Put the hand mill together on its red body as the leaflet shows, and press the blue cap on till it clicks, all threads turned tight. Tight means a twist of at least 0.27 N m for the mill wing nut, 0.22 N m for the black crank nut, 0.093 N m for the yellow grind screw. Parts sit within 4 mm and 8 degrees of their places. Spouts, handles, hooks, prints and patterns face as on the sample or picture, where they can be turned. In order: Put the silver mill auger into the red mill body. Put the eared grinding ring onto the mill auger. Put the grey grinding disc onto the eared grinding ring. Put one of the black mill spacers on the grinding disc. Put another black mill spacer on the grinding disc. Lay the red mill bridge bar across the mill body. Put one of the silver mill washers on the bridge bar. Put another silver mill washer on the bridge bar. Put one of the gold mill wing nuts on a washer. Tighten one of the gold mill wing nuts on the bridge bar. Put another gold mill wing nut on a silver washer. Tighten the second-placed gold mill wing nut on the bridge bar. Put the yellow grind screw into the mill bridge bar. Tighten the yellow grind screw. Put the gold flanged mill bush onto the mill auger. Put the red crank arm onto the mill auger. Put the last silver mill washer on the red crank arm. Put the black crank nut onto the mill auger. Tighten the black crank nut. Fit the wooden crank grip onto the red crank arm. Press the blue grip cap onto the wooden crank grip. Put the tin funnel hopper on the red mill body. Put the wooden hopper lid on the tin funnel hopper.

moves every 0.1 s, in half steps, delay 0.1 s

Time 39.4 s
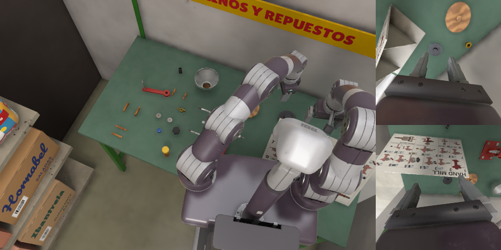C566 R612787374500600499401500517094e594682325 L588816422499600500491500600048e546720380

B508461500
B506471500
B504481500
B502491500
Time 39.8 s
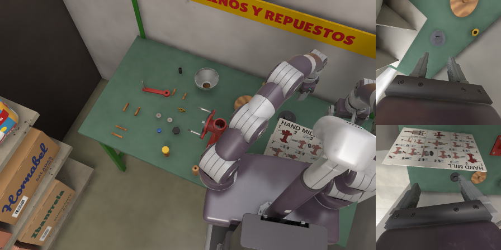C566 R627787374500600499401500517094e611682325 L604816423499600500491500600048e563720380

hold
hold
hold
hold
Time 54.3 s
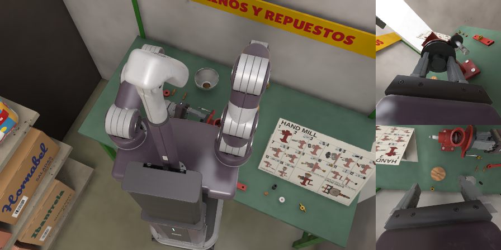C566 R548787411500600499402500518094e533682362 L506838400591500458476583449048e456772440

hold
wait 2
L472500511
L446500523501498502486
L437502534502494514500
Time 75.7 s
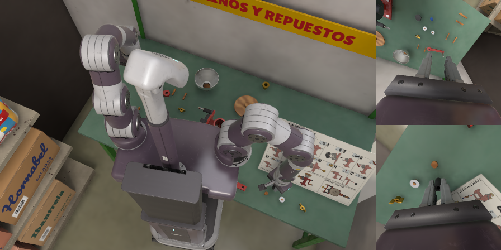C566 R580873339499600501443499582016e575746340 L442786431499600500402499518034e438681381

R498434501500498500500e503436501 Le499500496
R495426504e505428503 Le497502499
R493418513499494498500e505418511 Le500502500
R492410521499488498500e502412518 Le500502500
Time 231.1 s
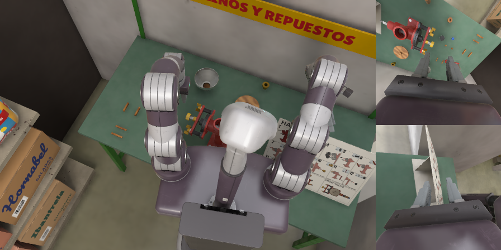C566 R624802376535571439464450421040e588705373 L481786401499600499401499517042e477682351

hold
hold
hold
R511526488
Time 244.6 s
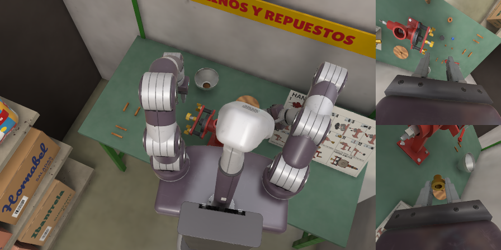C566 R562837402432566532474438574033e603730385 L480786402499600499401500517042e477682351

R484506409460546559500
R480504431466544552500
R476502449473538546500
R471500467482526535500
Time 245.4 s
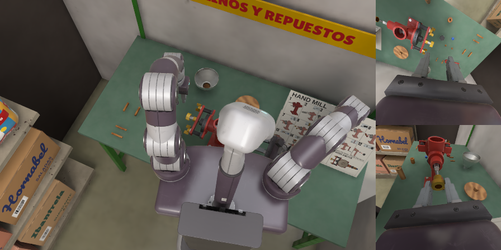C566 R554839379418533546540475588033e625759372 L480786402499600499401499516042e477682351

hold
hold
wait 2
R497500499
hold
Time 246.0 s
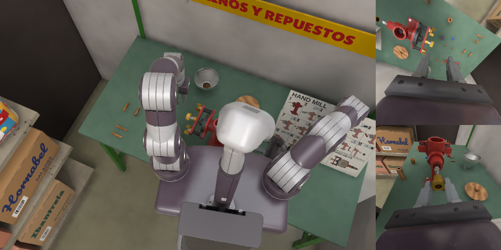C566 R553839379418533546540475588033e625759373 L480786402499600499401499517042e477682351

hold
hold
R496498501
R492498502
R489498504
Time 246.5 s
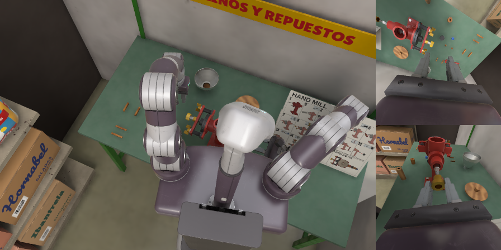C566 R553839379418533546540475588033e625759373 L480786402499600499401499517042e477682351

R488498502
R488498502
R489500504500502500500
R489498504
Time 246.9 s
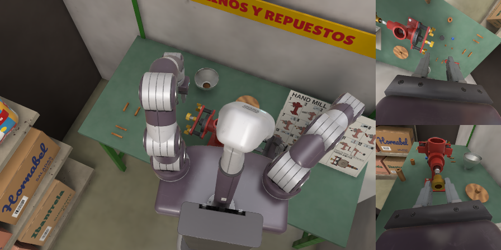C566 R551839380418533546540475588033e622759376 L480786402499600499401499517042e477682351

R490498503
R490498501
R488498502
R489498504
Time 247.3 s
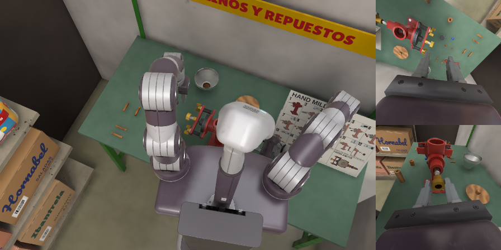C566 R549839381418533547540475588033e619760378 L480786402499600499401499517042e477682351

R489498504
R489500504
R488498502
R489498504
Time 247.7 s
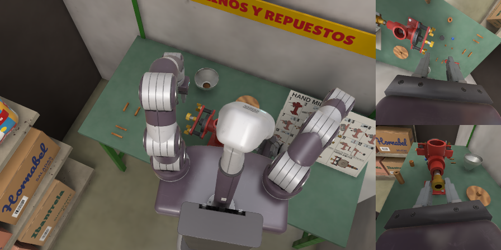C566 R547839382418533547540475588033e616760381 L480786402499600499401499517042e477682351

R489498504
R489498504
R488496502
R490496501
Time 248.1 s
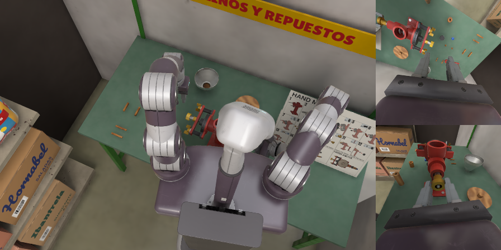C566 R544839383418533547540475588033e612760383 L480786402499600499401499517042e477682351

R490498503
R489498504
R489498504
R489498504
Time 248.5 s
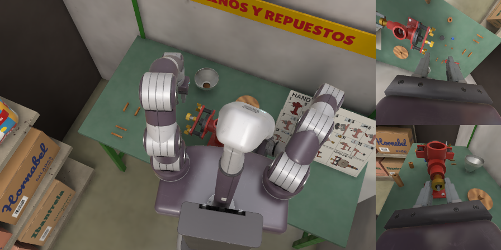C566 R543839384418533547540475588033e609760385 L480786402499600499401499517042e477682351

hold
R496498501500500500500
hold
hold
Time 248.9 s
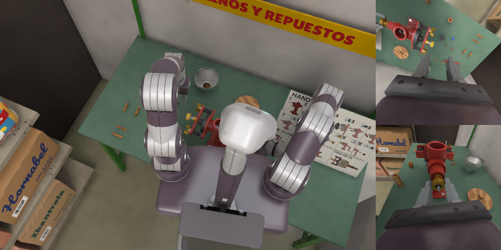C566 R543839384418533547541476588033e608760386 L480786402499600499401499517042e477682351

hold
hold
hold
hold
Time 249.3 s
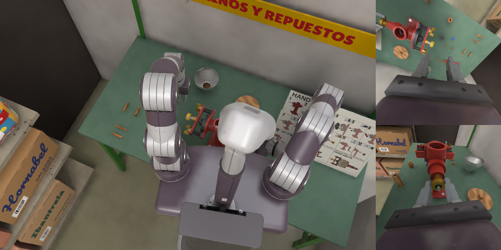C566 R543839384418533547541476588033e609760386 L480786402499600499401499516042e477682351

R496498499
R499500498
R497500499
R496498501502498499500
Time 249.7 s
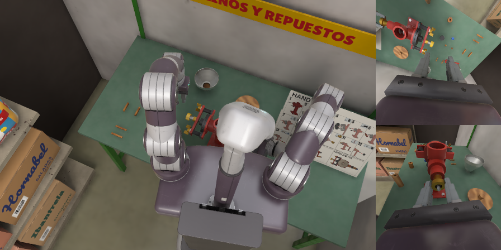C566 R543839384418533547541476588033e609760385 L480786402499600499401499516042e477682351

R492498502
R489498504
R487498504
R496498501500500500500
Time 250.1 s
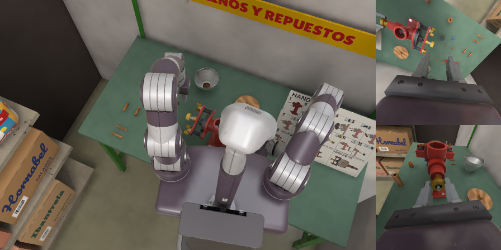C566 R543839384418534547540475588033e608760386 L481786401499600499401499517042e477682351

hold
hold
hold
hold
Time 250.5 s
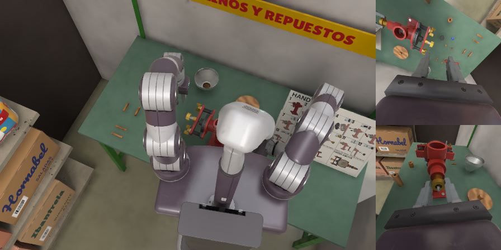C566 R543839384418534547540475588033e609760385 L480786402499600499401499516042e477682351

hold
hold
R496500499
R499500498
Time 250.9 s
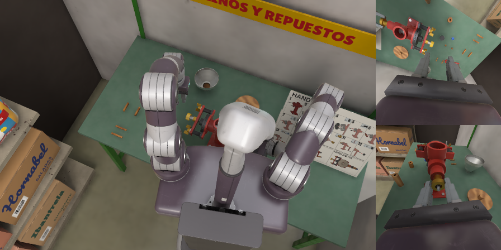C566 R543839384418534547540475588033e609760386 L480786402499600499401499517042e477682351

hold
R496498501
R492498502
R499498498
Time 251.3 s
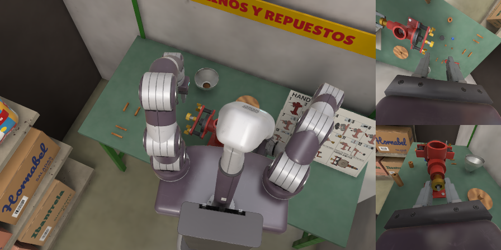C566 R543839384418534547540475588033e609760385 L480786402499600499401499517042e477682351

hold
hold
hold
hold
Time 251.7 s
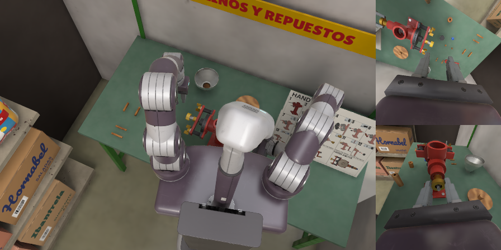C566 R543839384418534547540475588033e609760385 L480786402499600499401499516042e477682351

hold
hold
R501498497
hold
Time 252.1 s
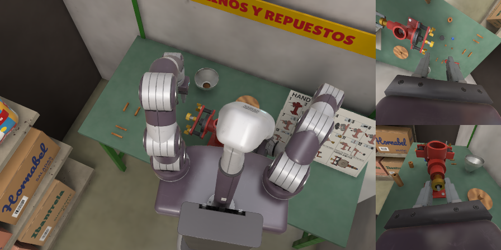C566 R543839384418534547540475588033e609760385 L480786402499600499401499516042e477682351

R497498499
R494498500
R492498500
R490500503
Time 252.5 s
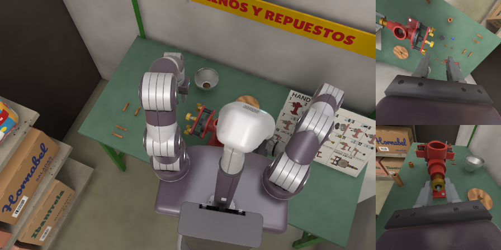C566 R542839384418534547540475588033e609760385 L480786402499600499401499517042e477682351

hold
R490500503
hold
R496498501
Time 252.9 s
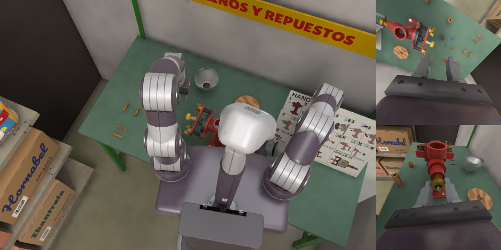C566 R542839384418534547540475588033e608760386 L481786401499600499401499517042e477682351

hold
hold
R497500499
hold
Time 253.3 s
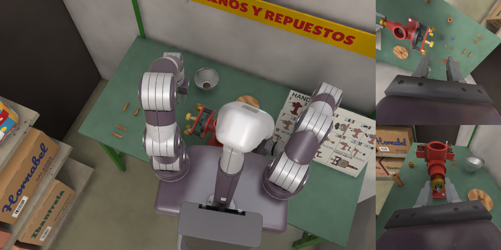C566 R542839384418534547540475588033e608760386 L480786402499600499401499516042e477682351

hold
R489498504
R478498509
R479500507
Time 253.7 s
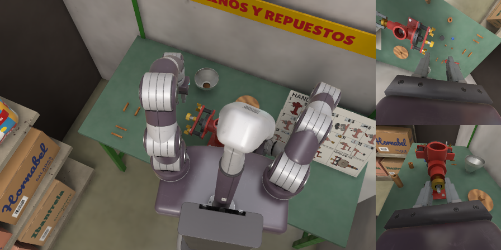C566 R540839385418534547540475588033e607760387 L480786402499600499401499516042e477682351

R489500504
hold
R497500499500500500519
hold
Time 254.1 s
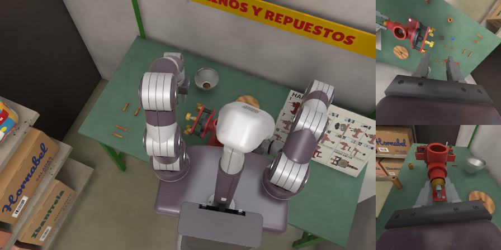C566 R539839385418533547540475588034e602760389 L480786402499600499401499517042e477682351

R497498499
hold
hold
hold
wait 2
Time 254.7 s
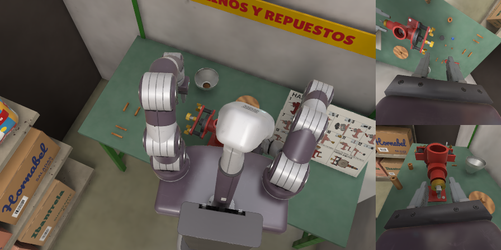C566 R538839386418533547540475588052e602760389 L480786402499600499401499517042e477682351

R501498497
hold
hold
hold
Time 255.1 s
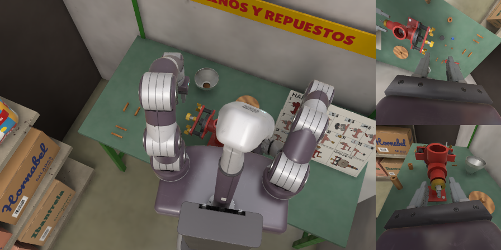C566 R539839385418533547540475588052e602760389 L480786402499600499401499517042e477682351

R526488483
R549480470499500498484
R556478470492498494500
R548482479483494486500
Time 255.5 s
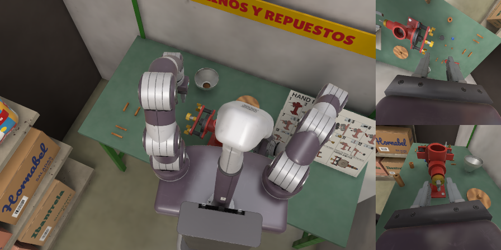C566 R545836382419534547540475588036e611758384 L480786402499600498401500517042e477682351

R534488494480486471500
R519490507480478456500
R511490522483478447500
R506488532488484443500
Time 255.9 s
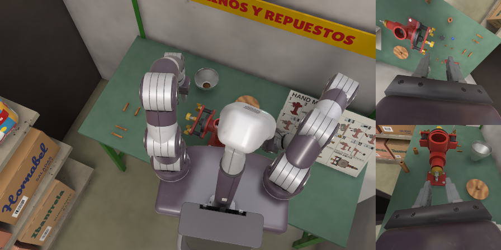C566 R552834381425558532525480595036e611739382 L480786402499600499401499516042e477682351

R502488541494492441500
R498484547500498439500
R491480553505502442500
R486478557509506447500
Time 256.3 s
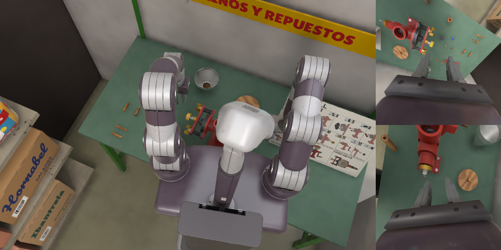C566 R552832391456586526510477597036e584715384 L480786402499600498401499516042e477682351

R482478558509512455500
R477478555503514463500
R469480556491512471500
R460478559481510479500
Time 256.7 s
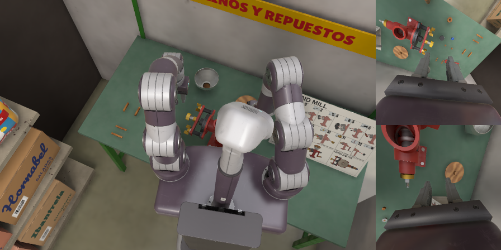C566 R549828403486594530509471595036e561705376 L480786402499600499401499517042e477682351

R451480559472506486500
R446482555468504491500
R443484551469514493500
R442488550473526494500
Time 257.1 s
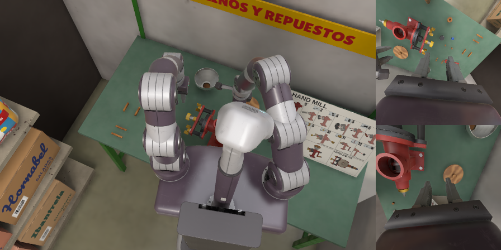C566 R538824415496599510512490599036e552705377 L480786402499600499401499517042e477682351

R438494549479528494500
R431502549488520495500
R425520549497506499500
R424538545505494503500
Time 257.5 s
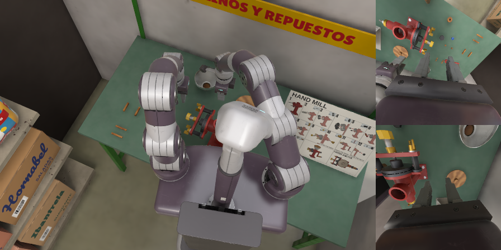C566 R524824427502600497528502596036e544714383 L480786402499600499401499517042e477682351

R444546528506492505500
R471544513503494503500
R492526502
hold
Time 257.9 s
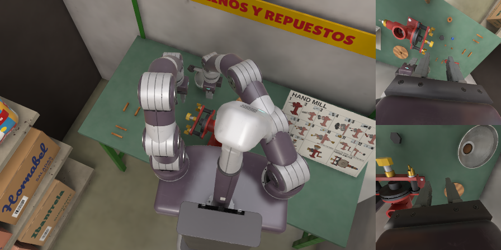C566 R514833433500600499524501597036e537727388 L480786402499600499401499517042e477682351

R503498497502500499500
hold
R501500497
hold
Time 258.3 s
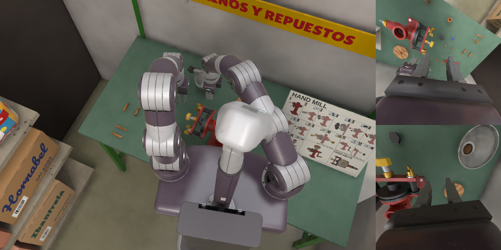C566 R514833432501600500524500597036e536728388 L480786402499600499401499517042e477682351

hold
R504498499
hold
hold
hold
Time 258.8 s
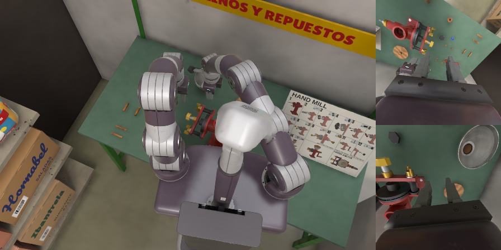C566 R514833433501600500524500597036e536728388 L480786402499600499401499517042e477682351

B501503500
B503511500
B506522500
B509535500
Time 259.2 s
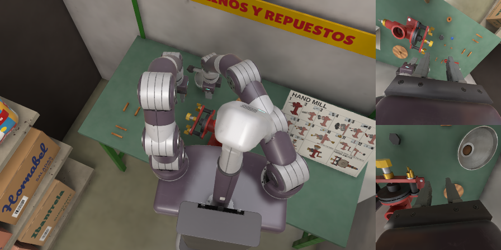C566 R513833434500600500524500597036e535728389 L478786403499600499401499516042e475682352

B512546500
B514554500
B515560500
R502498499 B516563499
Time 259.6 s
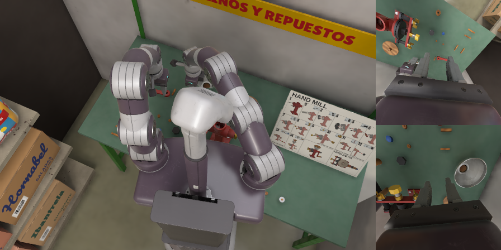C566 R493833442501600500523500597036e518728396 L458786412499600499401499516042e459682360

B517564499
B517562500
B515559500
B513552500
